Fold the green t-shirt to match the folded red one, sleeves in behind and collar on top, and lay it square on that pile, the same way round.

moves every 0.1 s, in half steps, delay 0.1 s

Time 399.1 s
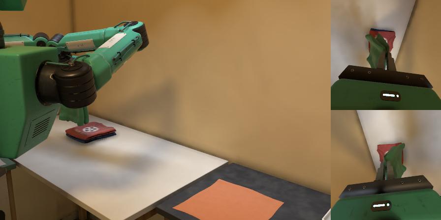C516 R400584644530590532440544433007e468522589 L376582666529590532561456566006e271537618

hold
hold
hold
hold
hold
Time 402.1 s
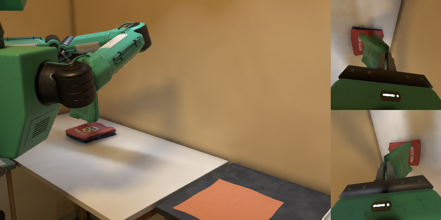C516 R413585660536585539441553440007e471523588 L389583682536585538558447562006e283541622

R530500528507502497500 L529498530507500495500e531502508
R529500530507502495500 L529500530507500495500e537512511
R527500529507502495500 L529500530505500495500
R527502529507502495500 L529502530505500495500
R529502530507504497500 L529500530507500495500
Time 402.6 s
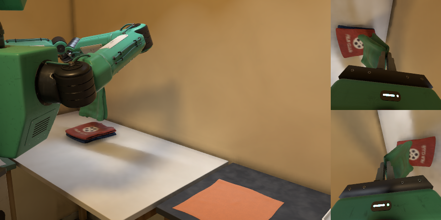C516 R421586668540581543441558444007e472524588 L397584690540582542556442560006e291542624

R529500530507504497500 L527500529507500495500
R529500530507502497500 L527500529507500495500
R529502530507502497500 L529502530505500495490
R529502530507504495500 L531502530507500495500
R529502530509504495500 L529502532507500495500
